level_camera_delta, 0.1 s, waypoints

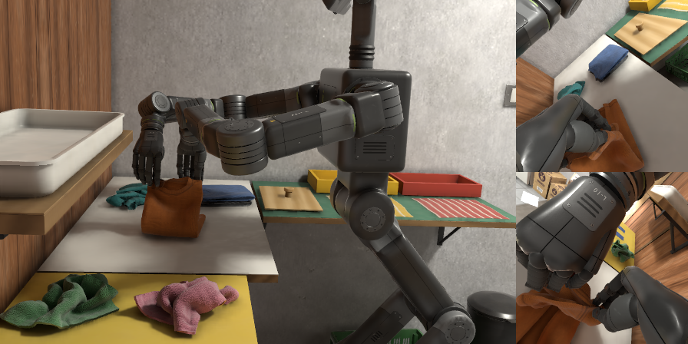R -263 335 1425, 0 100 -4, 9 -4 -100, 0, tips 15 35 124, 22 50 126, 3 49 125, -13 48 122, -28 49 109. L -150 335 1435, 1 100 -4, 8 -4 -100, 0, tips 15 -43 125, 22 -53 126, 3 -51 126, -12 -47 122, -28 -49 110. Base. Camera 1283, 1 20 98, 100 -5 0

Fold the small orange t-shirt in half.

R497520539497499499500t505537482i497479489m502491495r500500500l500500500 L498520539497501500500t505464481i497521490m502510495r500499500l500499500 B500500500
